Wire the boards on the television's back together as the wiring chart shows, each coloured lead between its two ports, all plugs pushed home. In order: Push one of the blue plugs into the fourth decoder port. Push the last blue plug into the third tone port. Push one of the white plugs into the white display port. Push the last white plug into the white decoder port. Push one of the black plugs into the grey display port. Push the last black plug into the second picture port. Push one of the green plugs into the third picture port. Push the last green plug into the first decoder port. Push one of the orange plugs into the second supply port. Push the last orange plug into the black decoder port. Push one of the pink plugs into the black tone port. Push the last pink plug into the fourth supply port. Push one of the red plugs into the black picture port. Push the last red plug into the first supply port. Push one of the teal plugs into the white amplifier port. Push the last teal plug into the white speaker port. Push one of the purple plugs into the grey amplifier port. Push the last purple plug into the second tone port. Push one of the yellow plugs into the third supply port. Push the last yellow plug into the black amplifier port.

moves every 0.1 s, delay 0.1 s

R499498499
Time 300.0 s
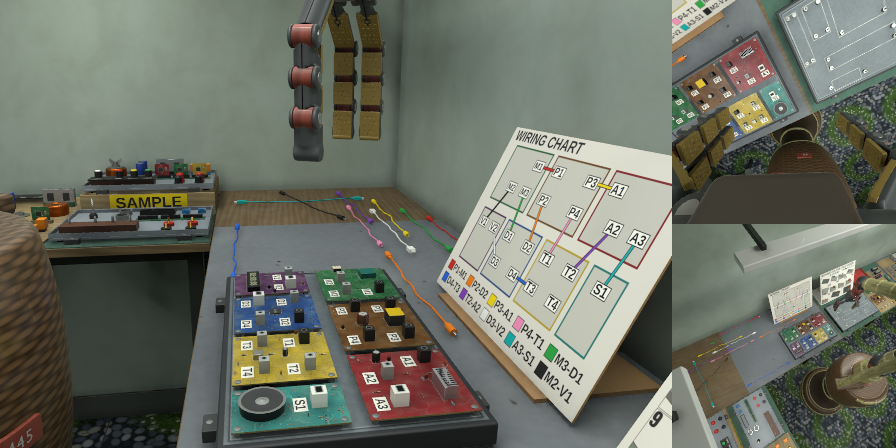C516 R498517365499600500473500404132e411390375

B499502500
B498507500
R498499501 B496515500
B494522500
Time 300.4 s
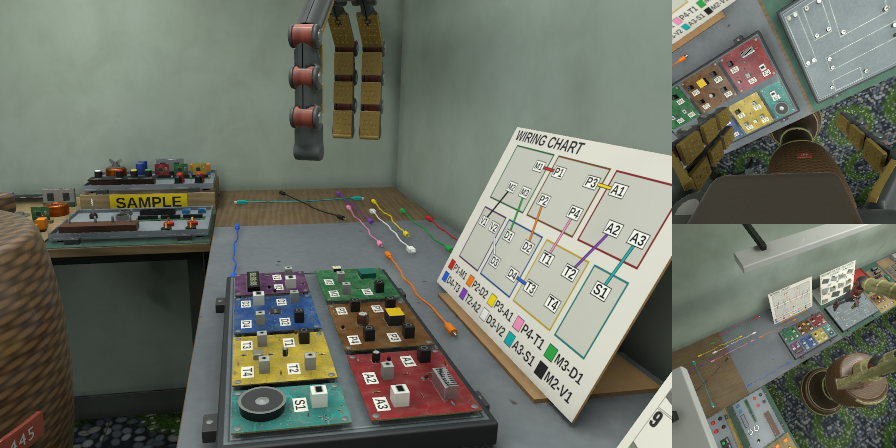C516 R498517366499600500473500404132e411390377

B492529500
R499498502 B491535500
B489540500
B488545501
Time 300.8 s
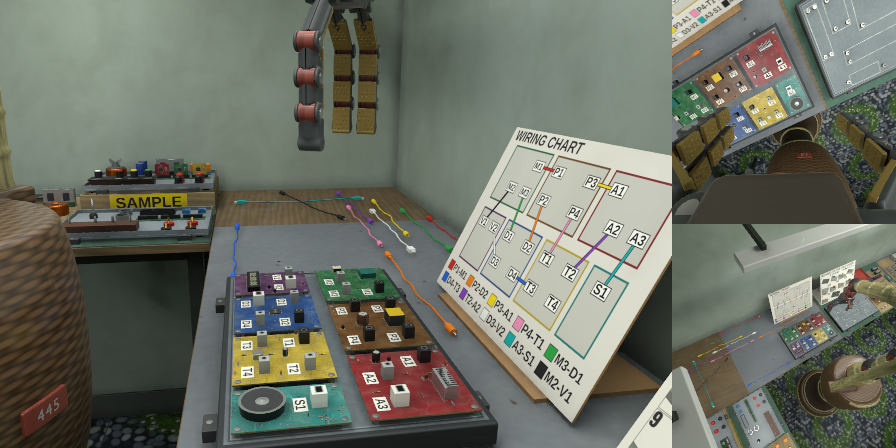C516 R498517381499600500473500404132e411390389

B487549501
B486552500
B485553500
B485554500
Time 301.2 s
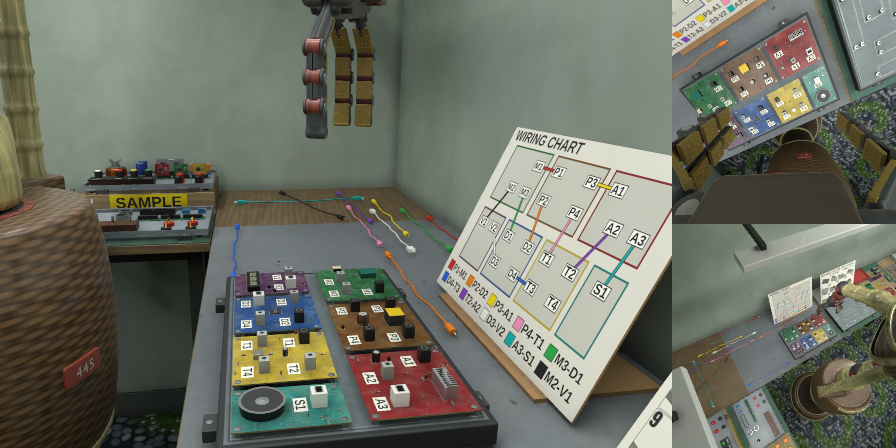C516 R498517403499600500473500404132e411390411

B485554501
B485553501
B486550500
B488546500
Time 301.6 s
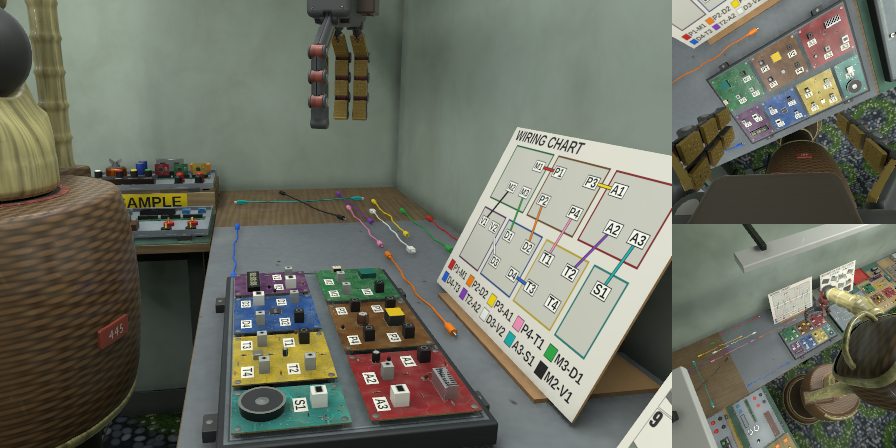C516 R498517428499600500474499404132e411390435

B489542500
B490537500
B491531500
B493525500
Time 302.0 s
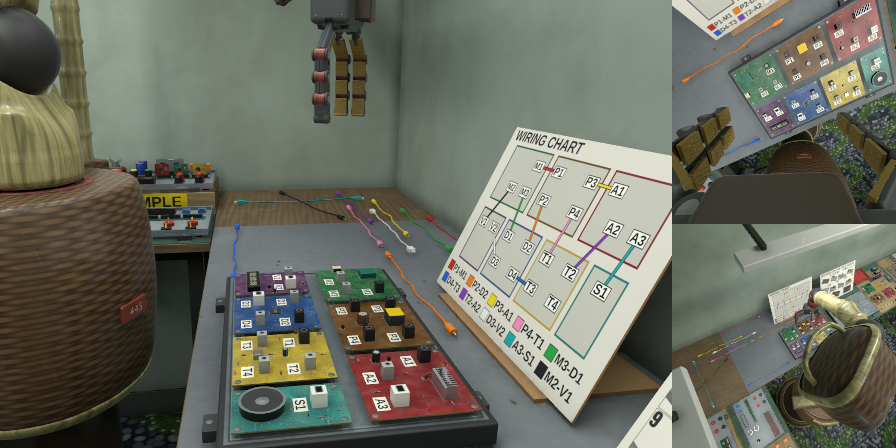C516 R499517446499600500474499404132e411390454

B495518500
B497510500
hold
hold
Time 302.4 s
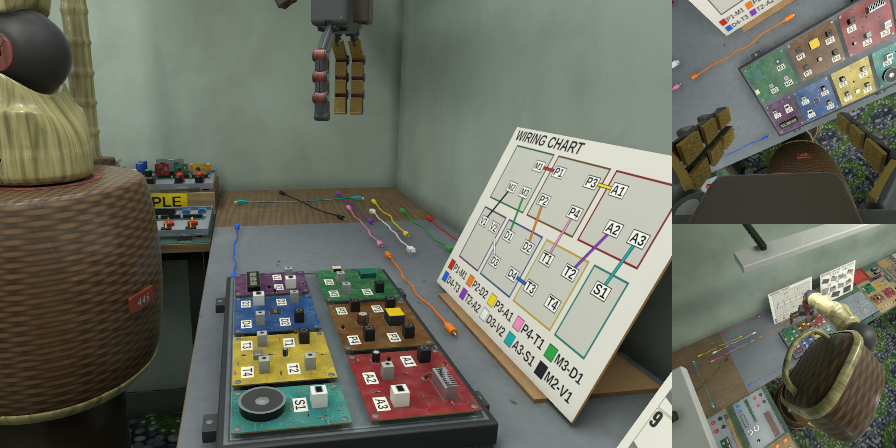C516 R498517453499600500474499404132e411390463

hold
hold
hold
hold
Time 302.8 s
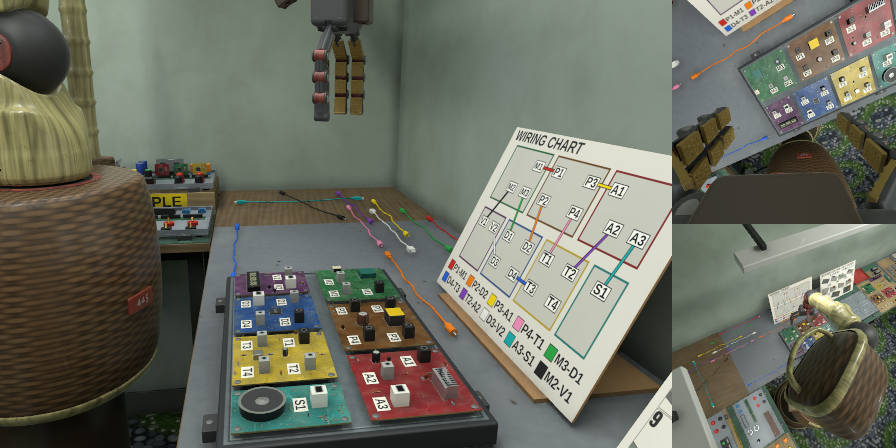C516 R498517452499600500474500404132e411390463

hold
hold
R494500508
R490501518500499500500
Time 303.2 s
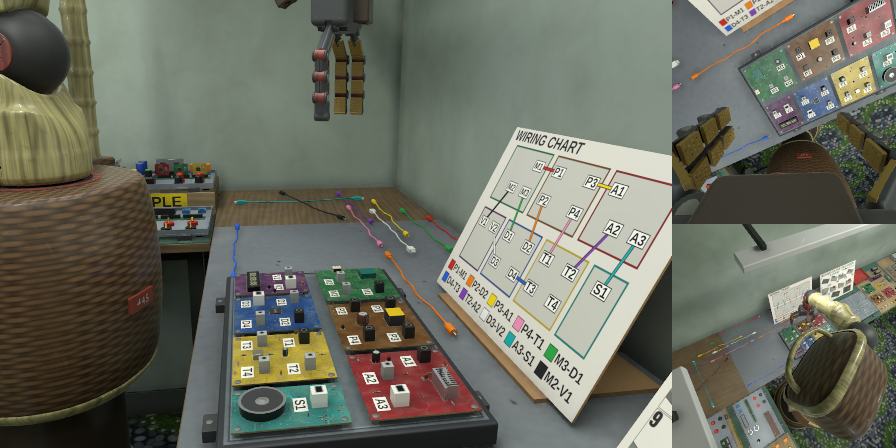C516 R498517453499600500474500404132e411390463

R485502529502496500500
R481504537504491501500
R476506545507485501500
R474507550510480502460
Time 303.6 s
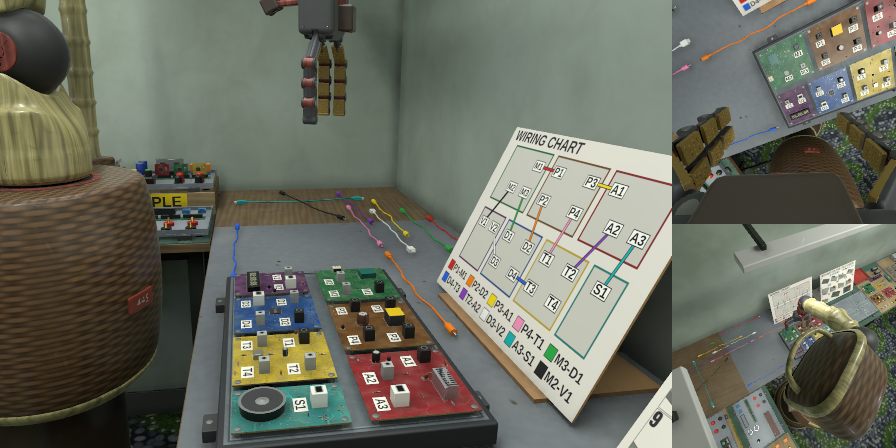C516 R492519467498600503483502401132e407390466

R474507551511478502460
R475506551512477501460
R474506550513475500500
R474507550514475500500
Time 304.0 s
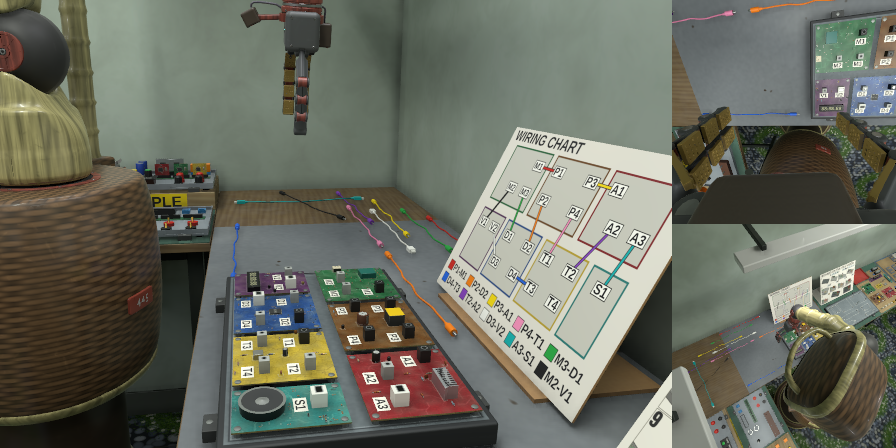C516 R481522490493598516517517403129e403389469

R475507550514475500460
R476507550513475499460
R475507550513475498460
R475506550514475498460
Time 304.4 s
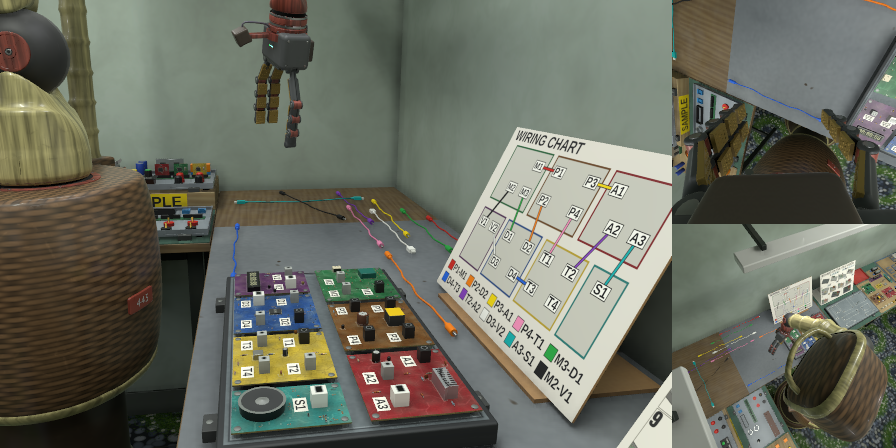C516 R470526512485594529551533420096e404390472

R474506550514475497460
R475506551514476496460
R474508552513477496460
R475511552512478495460
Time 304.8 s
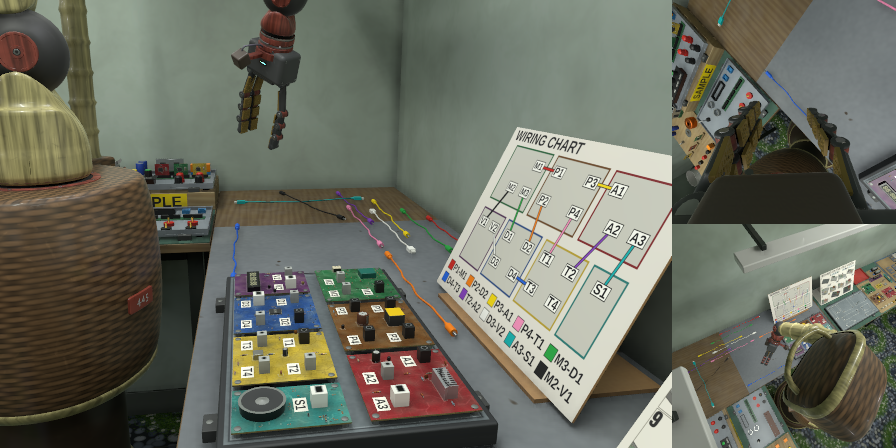C516 R459530534476589539577542451059e407393477

R478523549512479495468
R481535542512479495500
R487548531511481494500
R492556522509482494500
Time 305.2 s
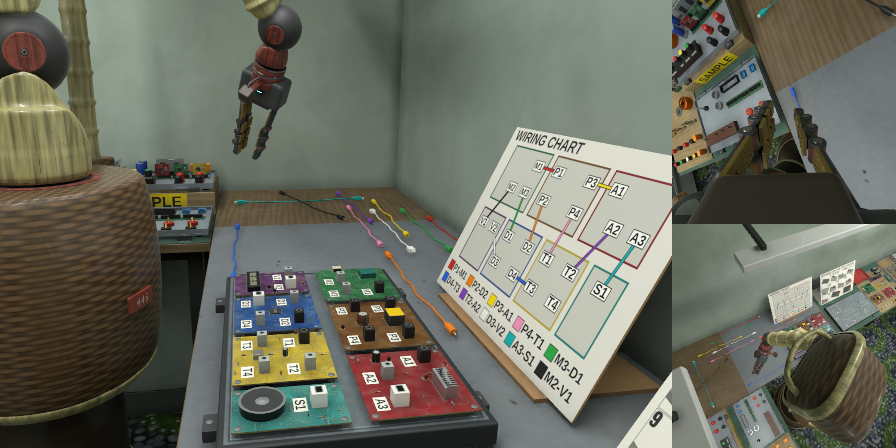C516 R451542554469585544590540485023e415400488

R493560517508484494500
R493559517507486494500
R490552517506490495500
R488543517504494496500
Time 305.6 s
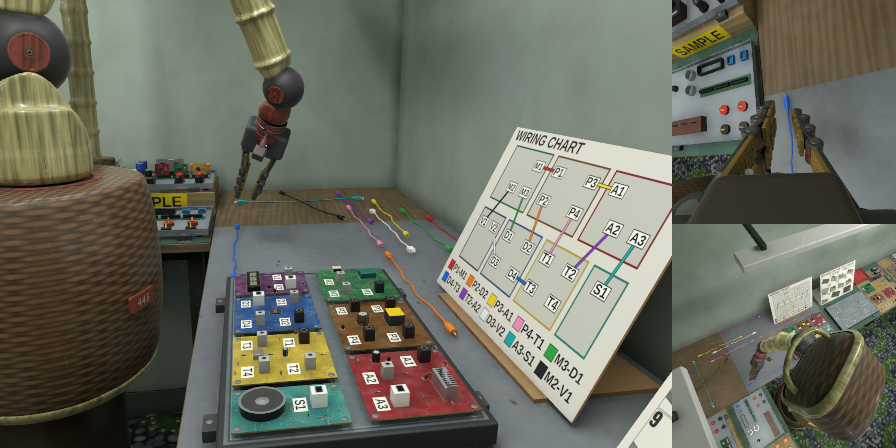C516 R448568563465582544593534511023e430417501

R489531513
R492520509
R495510504501500499500
hold
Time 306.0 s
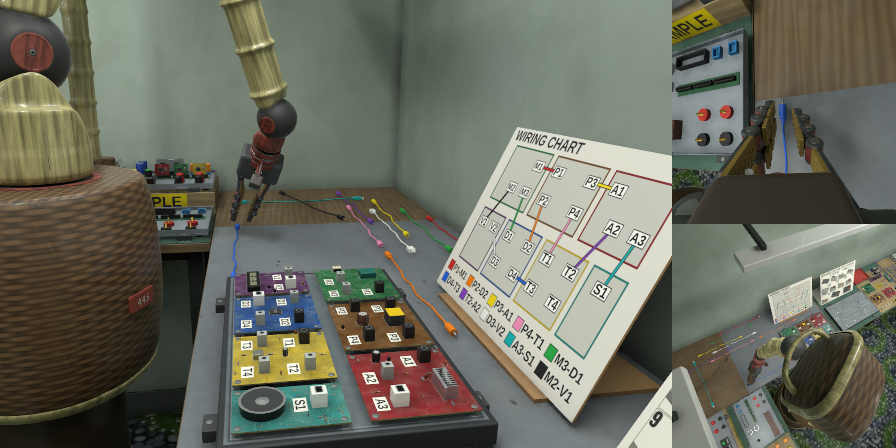C516 R444581568465582545594532515023e434428509

hold
R500498500
hold
hold
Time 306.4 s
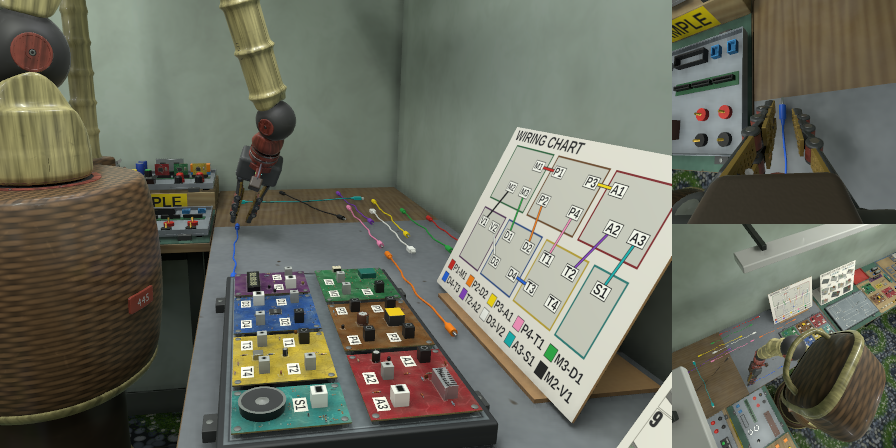C516 R444581568465582545594531515023e434429509

R499498500
R499497499
R498497499
hold
hold
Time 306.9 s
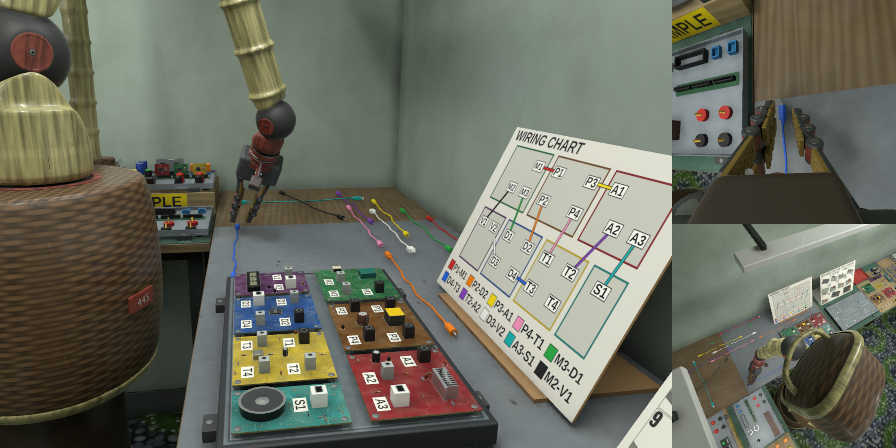C516 R444581569465582545594531515023e433429509

hold
R499499500
R497501500500501500500
R496503500500502499500
R496503500
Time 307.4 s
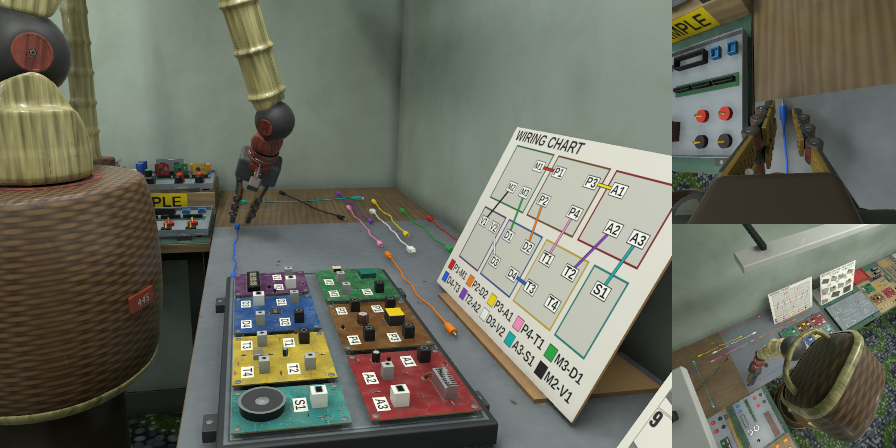C516 R443582569466582545594531514023e433429510

R497502500
R497502500
R497502501
R497502501
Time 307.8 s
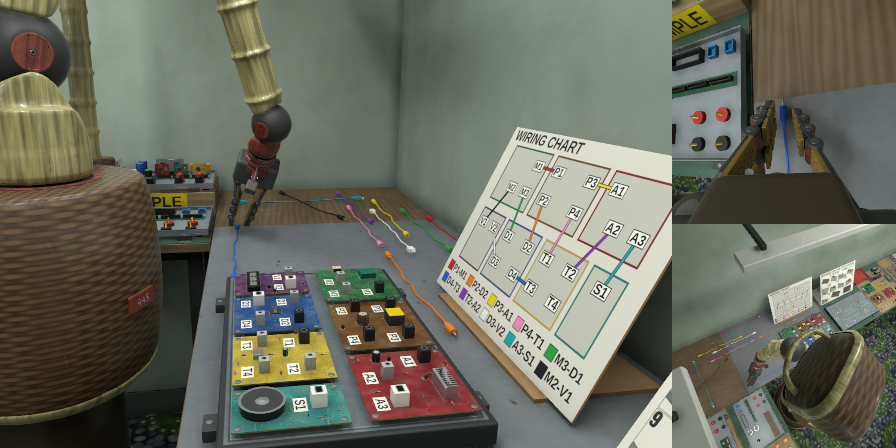C516 R442584569467582546594531514023e433430510

R497502501
R497502501
R497501502
R497501502
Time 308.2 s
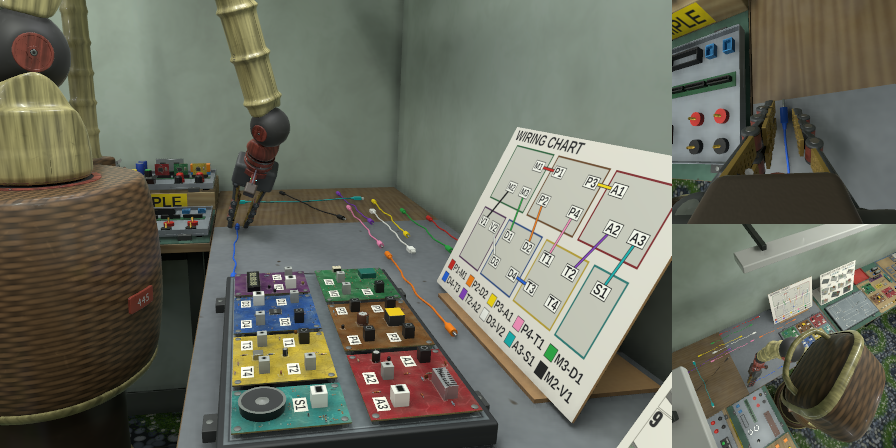C516 R442585570467582546594531514023e433431511

R498502503
R498502503
R499498499
hold
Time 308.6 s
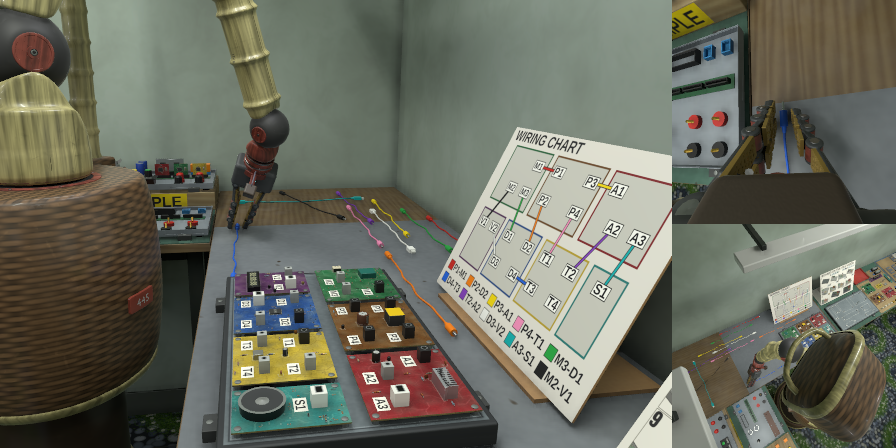C516 R441586571467583546594530513022e433432512

hold
hold
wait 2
R499500499500500500485
R499502499
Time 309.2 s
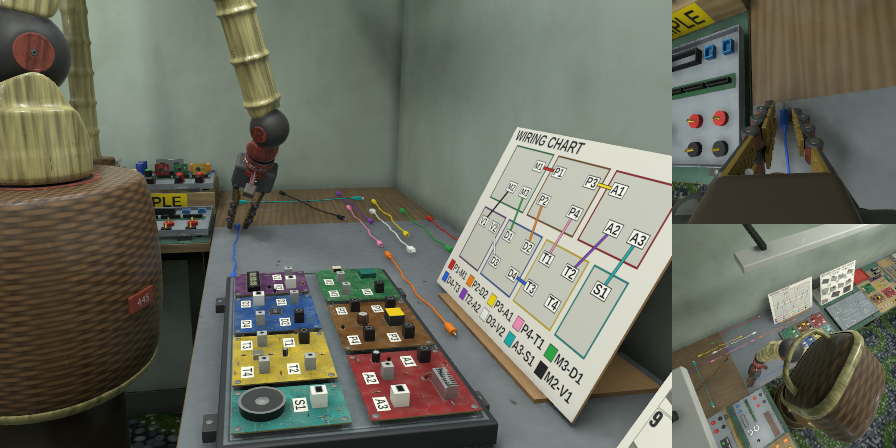C516 R441586571467582546594531514022e433432512

hold
hold
R497501499
hold
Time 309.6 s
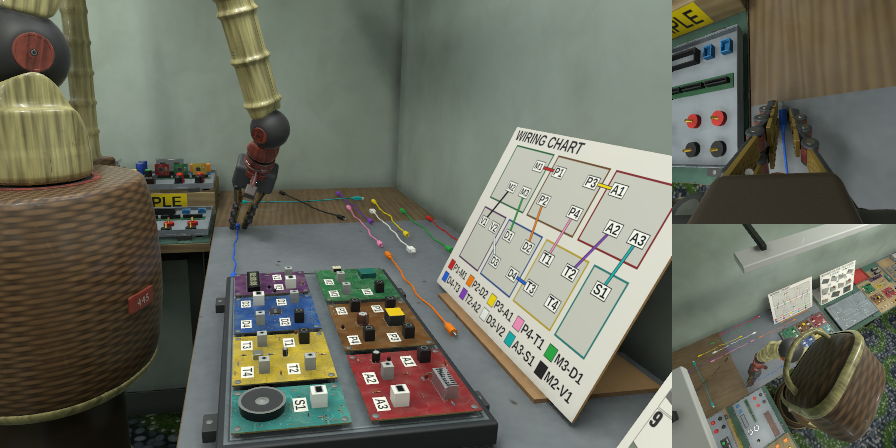C516 R442586571467582546594530514012e433432512

hold
hold
R498492499
R498484499
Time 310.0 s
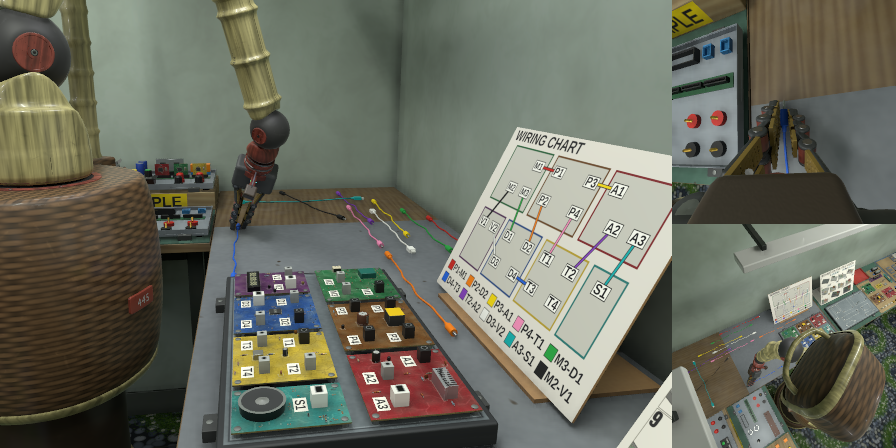C516 R441586571467582546594531513011e433432512

R499474498
R499468495
R501461492500501501500
R501456489499503502500
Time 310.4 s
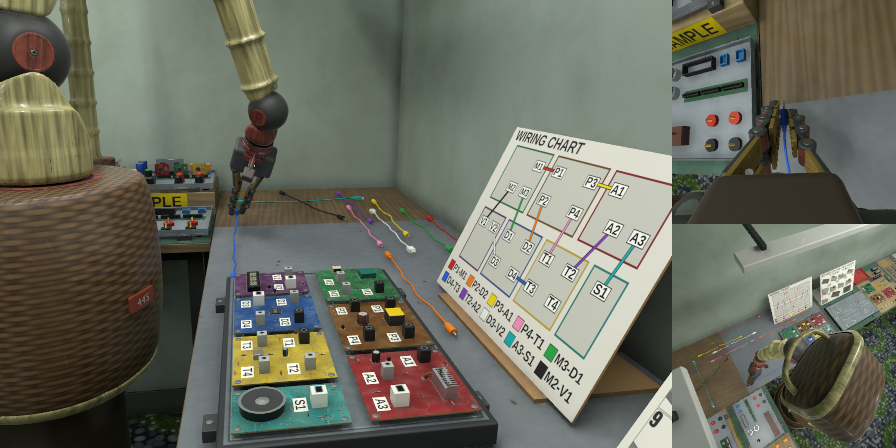C516 R441575569467583546594530513011e429425508

R501455487496511506500
R500456487492520511500
R500458487491525514500
R500459488490528515500
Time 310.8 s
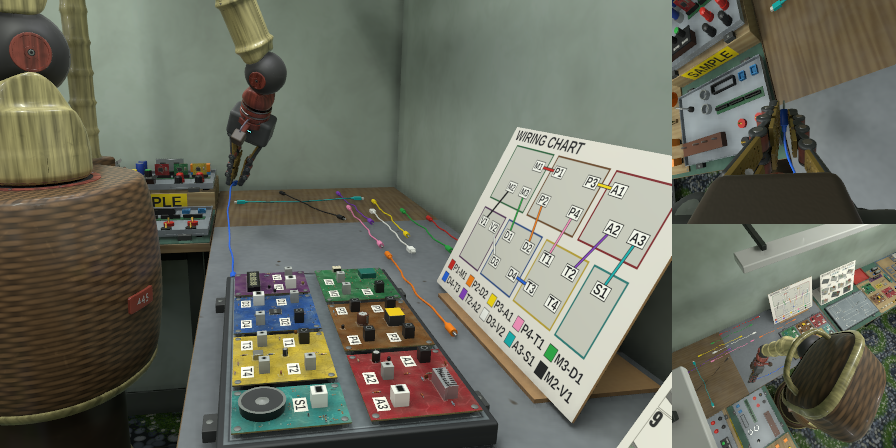C516 R442556564469583547591540490011e421411499

R500461488489529515500
R500463489489529515500
R500465490490529514500
R500466490490529514500
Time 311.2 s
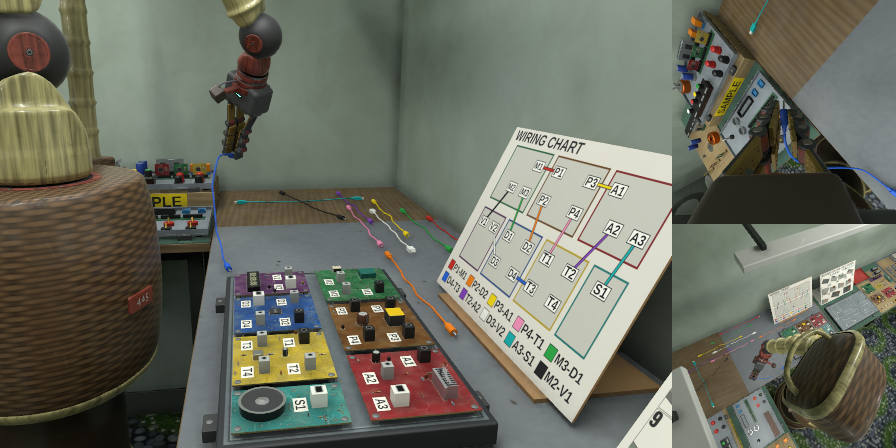C516 R443540559472584547567552447011e412399490

R500467490489530514500
R500469490489530514500
R500470490490530513500
R500470489490530512500
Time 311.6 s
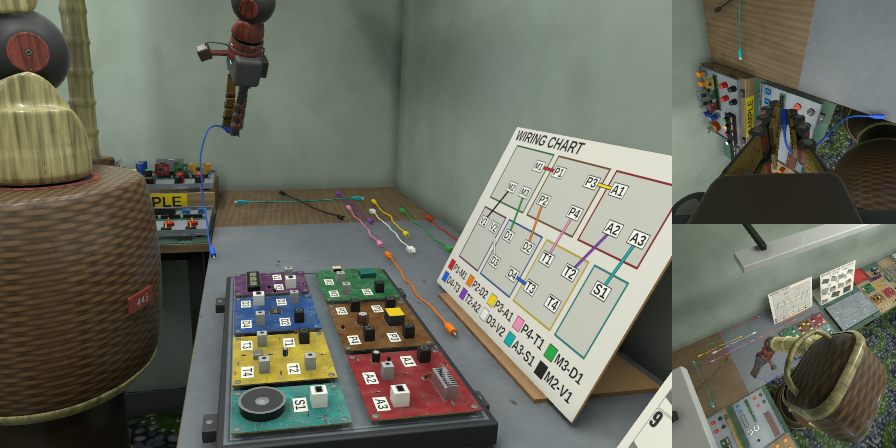C516 R443527555476586546525551418011e402392482

R500470488490531512500
R500472488490531512500
R500473487490531511500
R500474486490531511500
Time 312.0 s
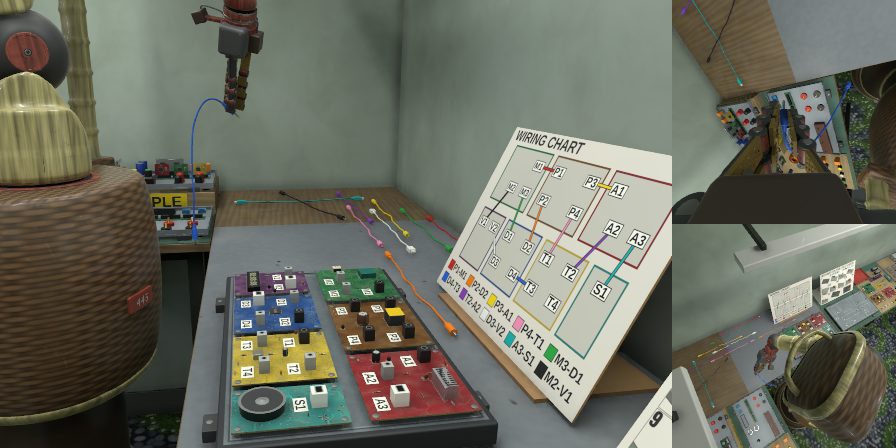C516 R444515550482589543476538411011e392387474

R500475485491532510500
R500476483491532509500
R500478481492532509500
R501480480492532508500
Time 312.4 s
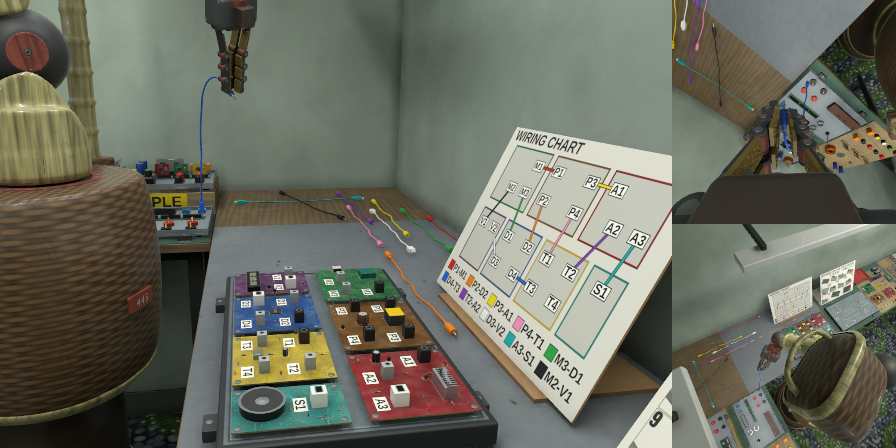C516 R444505543488592538432520430011e381384467

R501482479492532507500
R501484477493533507500
R501487475494533506500
R501491473493533506500
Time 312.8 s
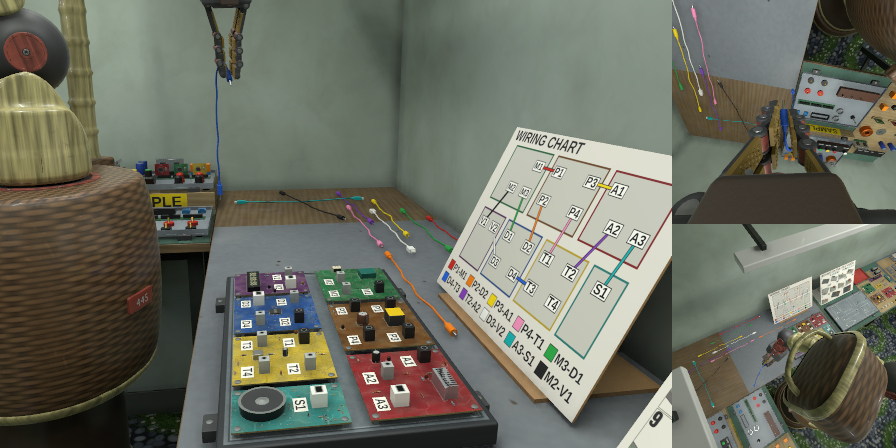C516 R445498533496595532405506470011e372384460

R501494472493534505500
R502496472494534504500
R502498471495534503500
R502500469495534503500
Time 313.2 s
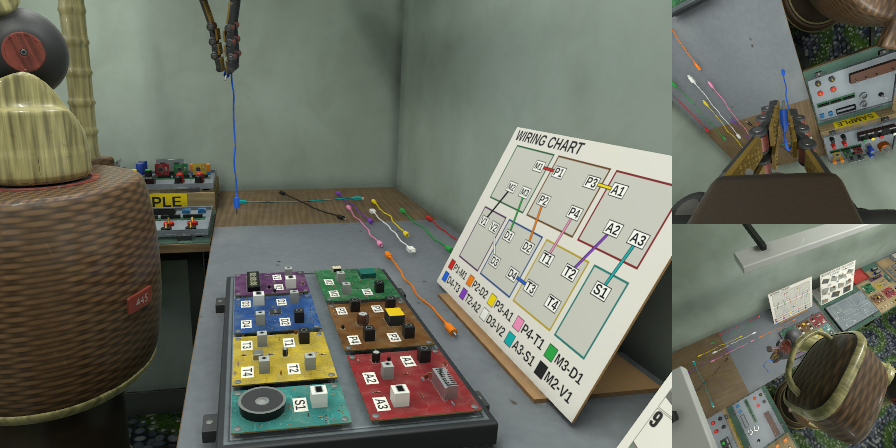C516 R446496521503597524402498520011e364385456

R502502468496533502500
R502503467496533501500
R502503466496533500500
R502505465497531499500
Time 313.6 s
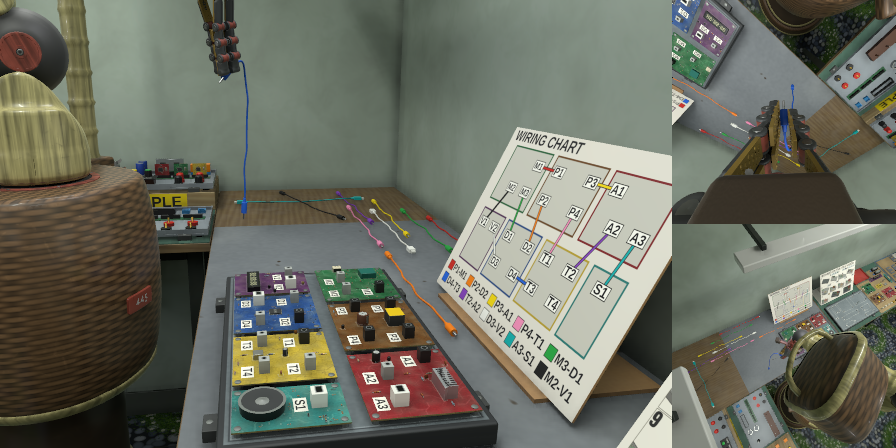C516 R448497508510598515424498565011e356386454

R503508464497524499500e487507503
R503511464497516500500
R503512467498508500500
R503512470
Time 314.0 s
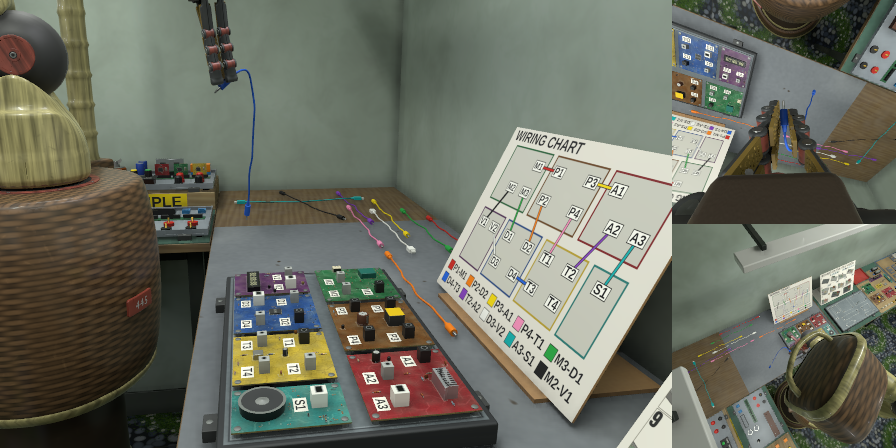C516 R449502493514599509448500586011e350389455

R502511476
R501508483
R500504490
hold
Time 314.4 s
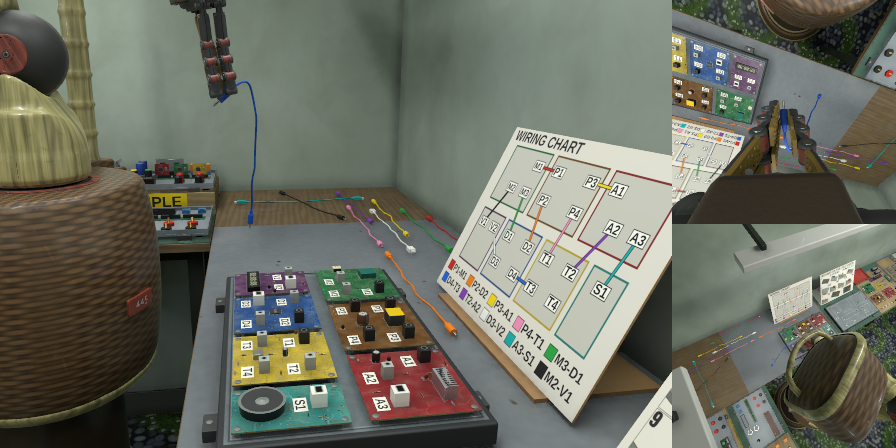C516 R451506484514599508449500586011e350389460

hold
hold
hold
hold
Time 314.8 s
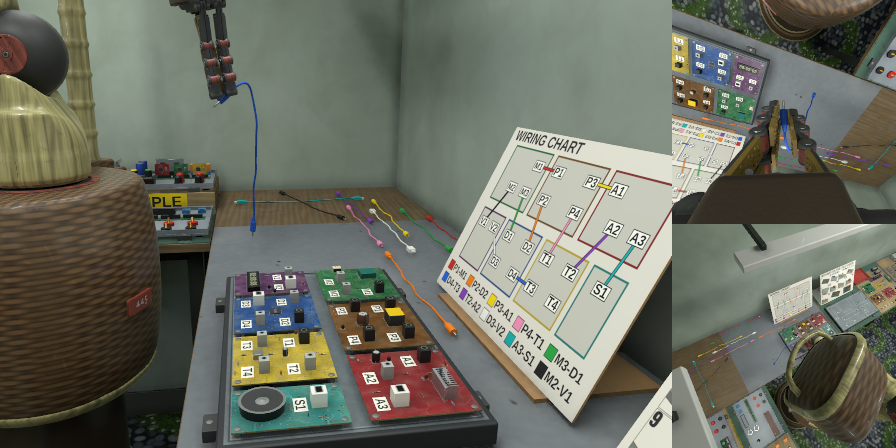C516 R451506483514599508449501586011e350389460

R498499498
hold
hold
hold
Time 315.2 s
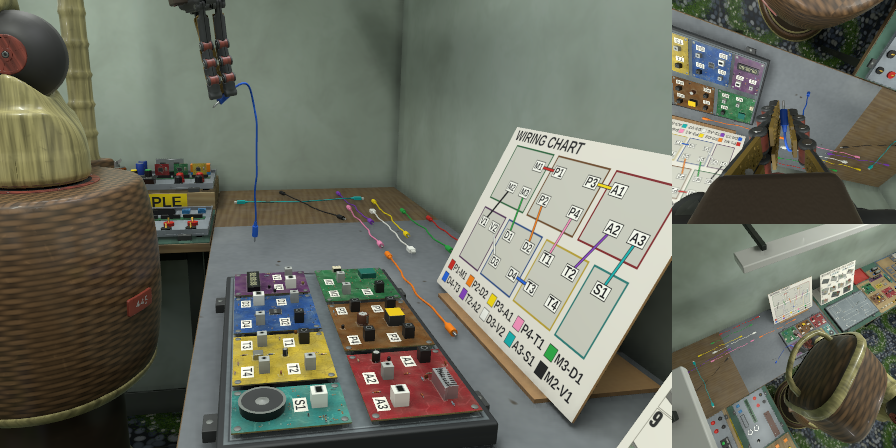C516 R450507483514599508449501586011e350389461

hold
hold
hold
hold
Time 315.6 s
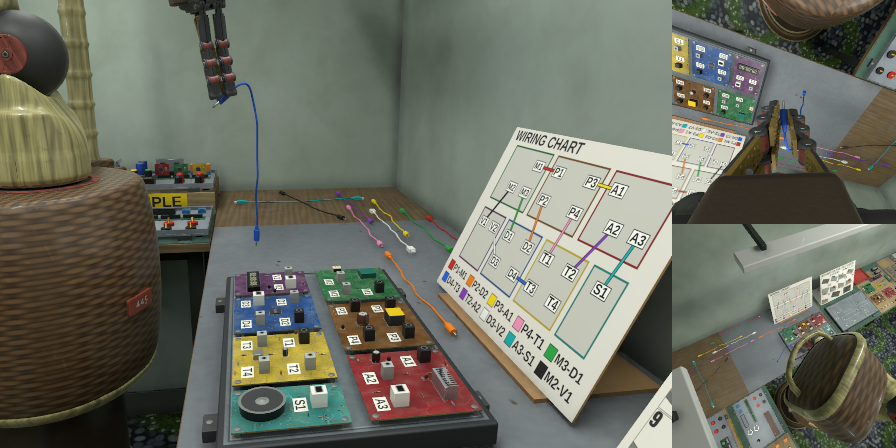C516 R450507483514599508449501586011e350389461

hold
hold
hold
hold
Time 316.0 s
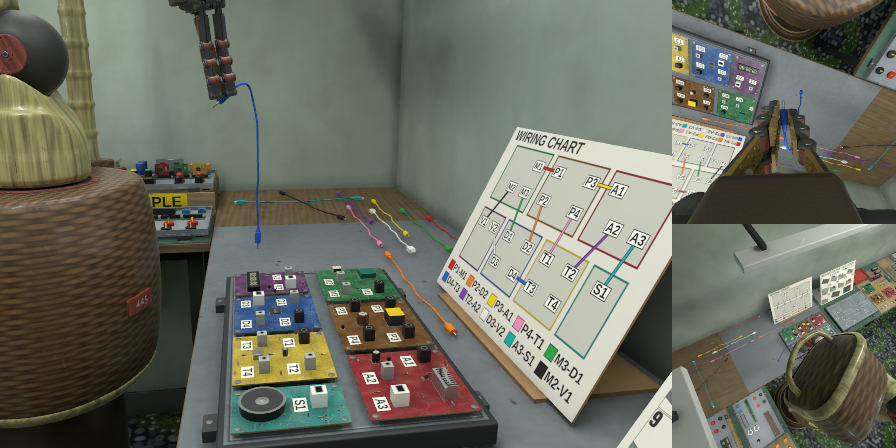C516 R450507483514599508449501586011e350389461

hold
hold
hold
hold
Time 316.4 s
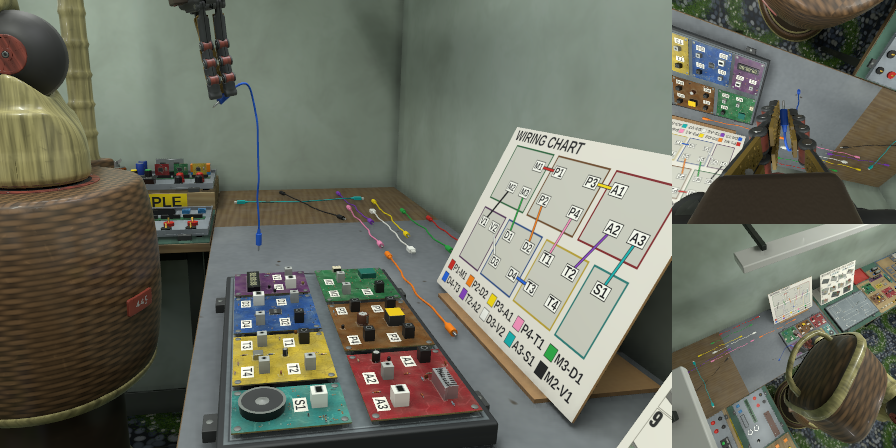C516 R450507483514599508449501586011e350389461

hold
hold
hold
hold
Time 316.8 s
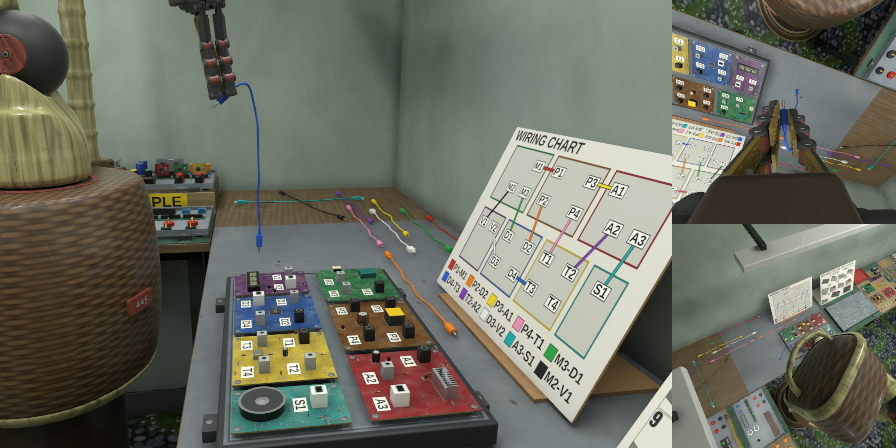C516 R450507483514599508449501586011e350389461

hold
hold
hold
hold
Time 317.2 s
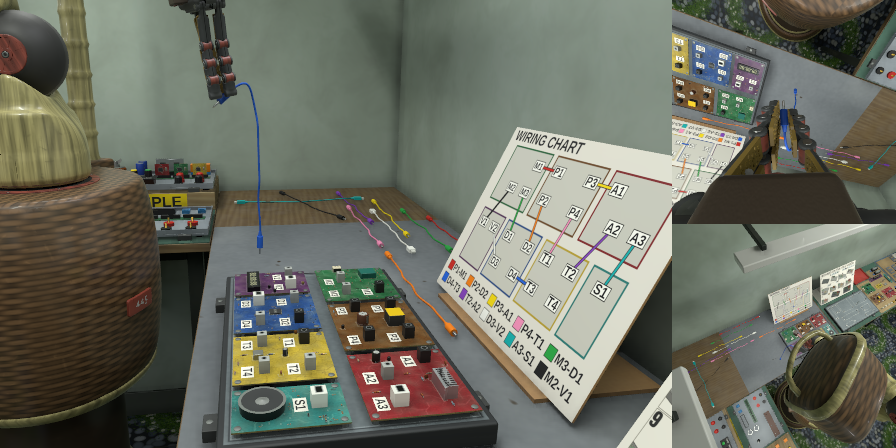C516 R450507483514599508449501586011e350389461

hold
hold
hold
hold
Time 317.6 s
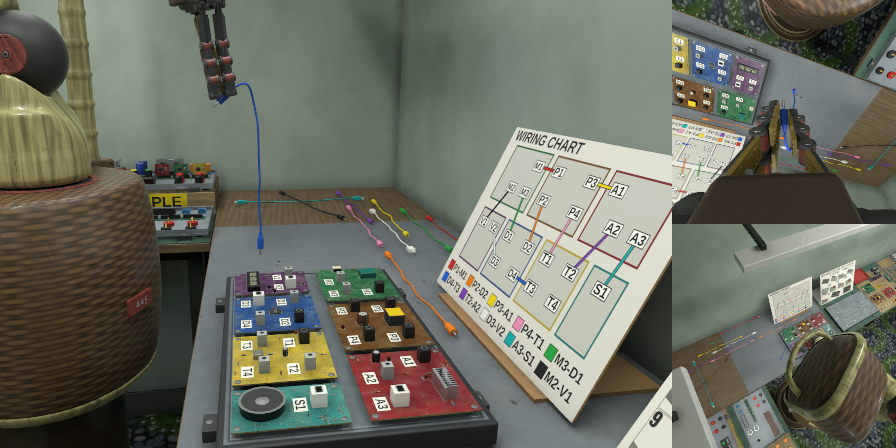C516 R450507483514599508449501586011e350389461

hold
hold
hold
hold
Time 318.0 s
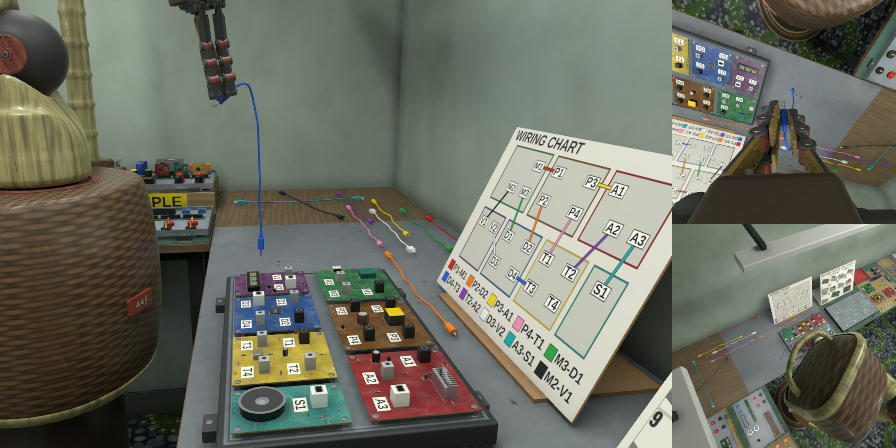C516 R450507483514599508449501586011e350389461

hold
hold
hold
hold
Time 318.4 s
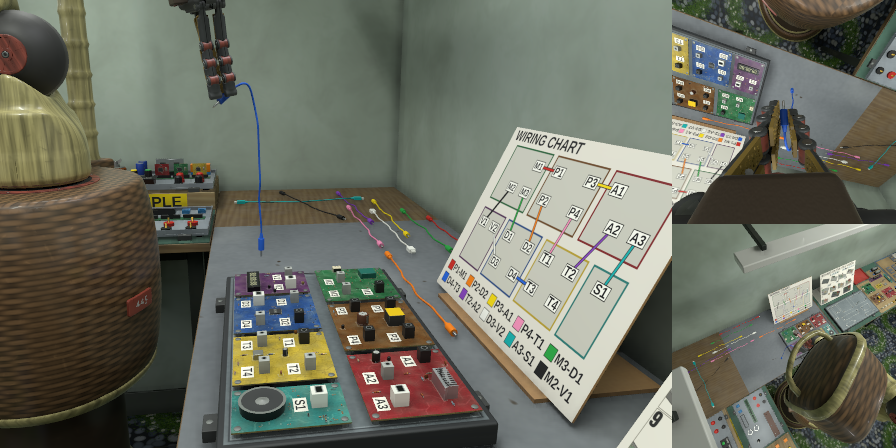C516 R450507483514599508449501586011e350389461

hold
hold
hold
hold
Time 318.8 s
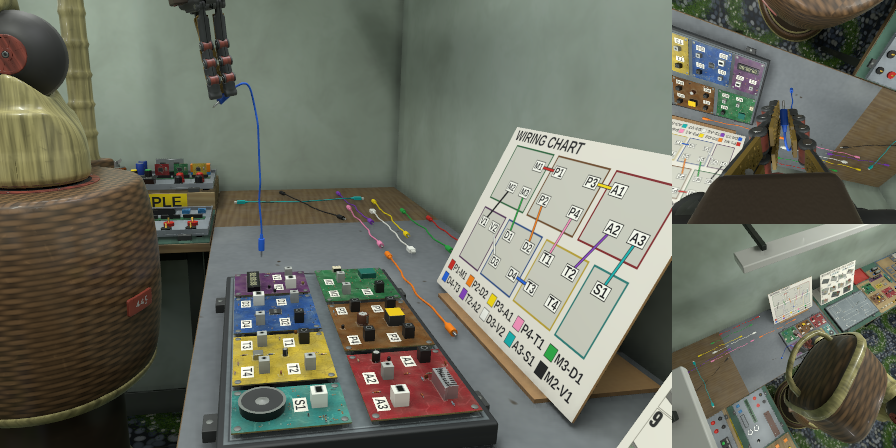C516 R450507483514599508449501586011e350389461

R500506497
R501514494e508501504
R501517486
R502516477
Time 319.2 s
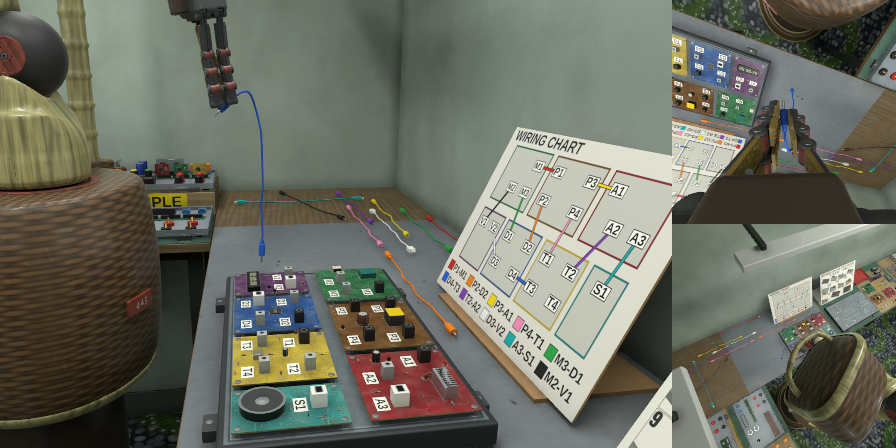C516 R451511482514599508449500586011e352389462

R503516468500501499500
R505520462500500500500
R508523460504497505500
R512524461508493511500
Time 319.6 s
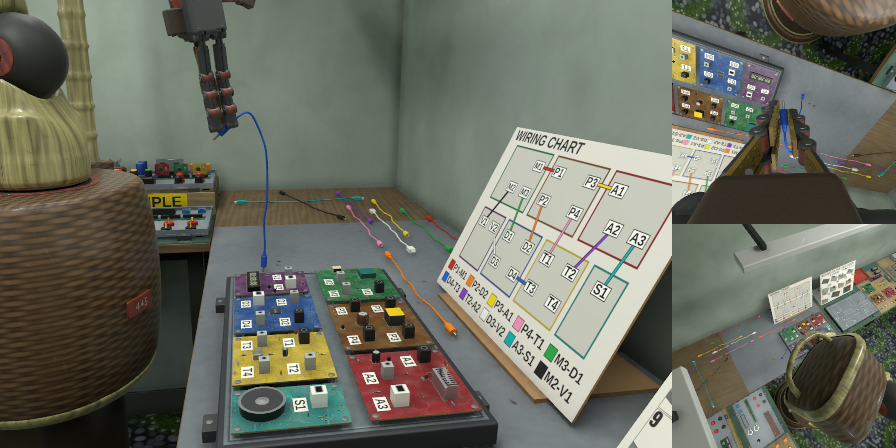C516 R453519468513599511448497585011e359388468

R515526462514491512500
R515527463521491509500
R512526464525493502500
R509525466526497494500
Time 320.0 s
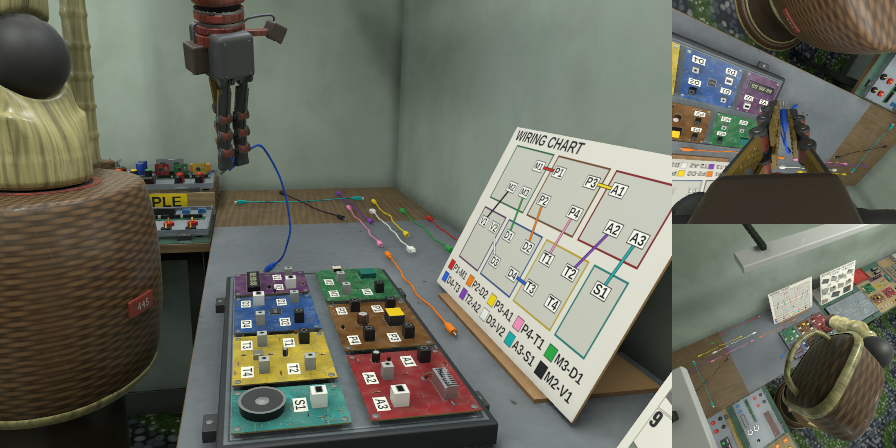C516 R460531452495592538440467573011e395388460

R506523470524501486500
R505522473521505480500
R504521474516508476500
R504520475510512474500
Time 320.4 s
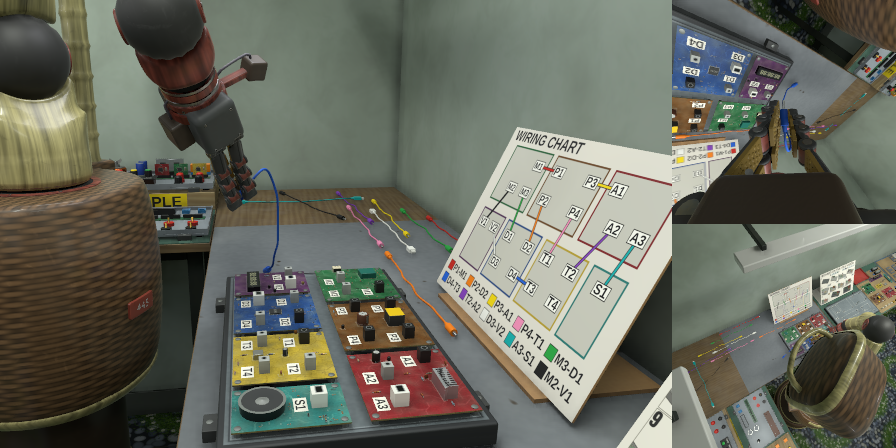C516 R463542439516572568433457561011e414400434

R505520477504515474500
R505520479499517474500
R506521479494518476500
R506523480490519479500
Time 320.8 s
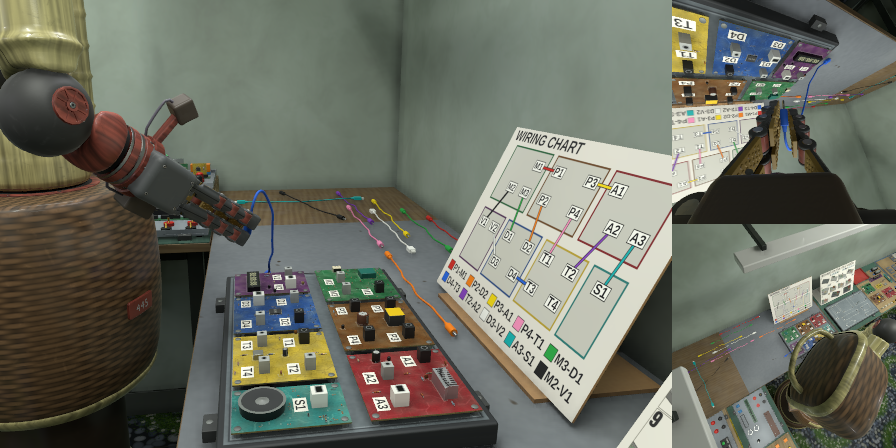C516 R466551428556554563435480574011e412412414

R506526482490516486500
R505528485492511492500
R505525490
R503520495498502499500
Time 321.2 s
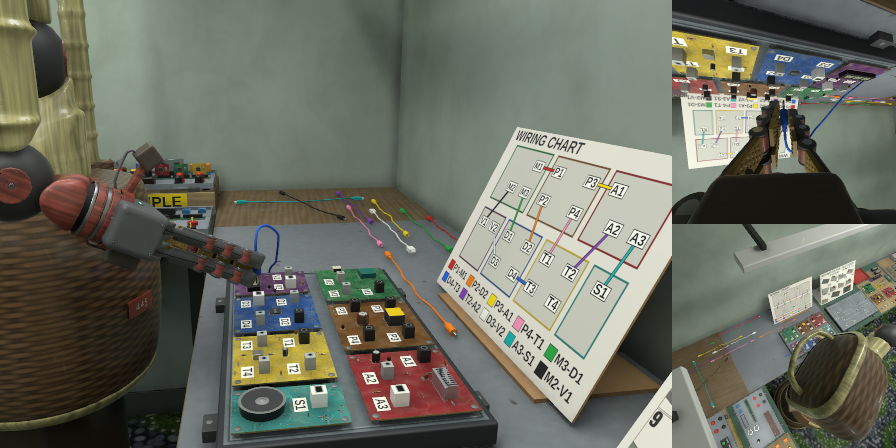C516 R469563420576547544449501586011e409425404

R501511499
hold
hold
hold
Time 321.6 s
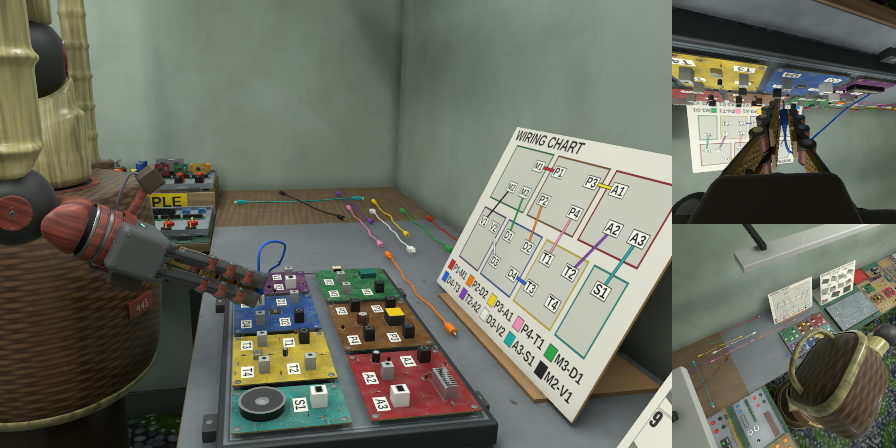C516 R469567419577547543450502587011e411431400

hold
hold
hold
R500498502
hold
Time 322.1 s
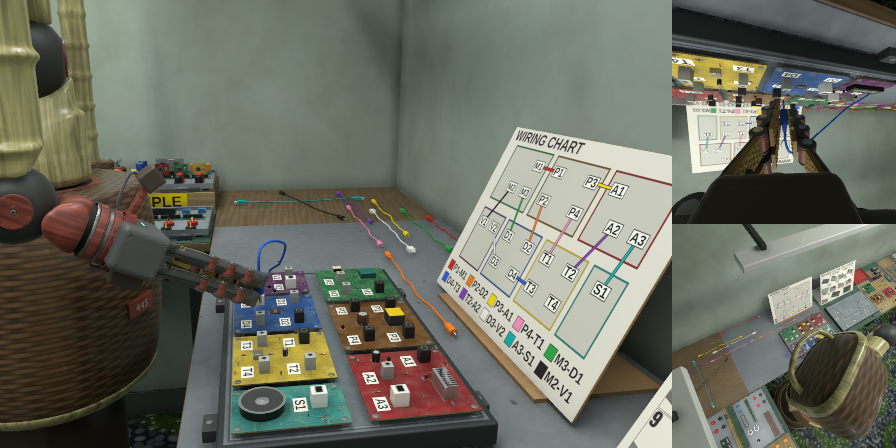C516 R469567419577547543450502587011e411431400

hold
hold
R499500502500500501490
R499502502501501501500
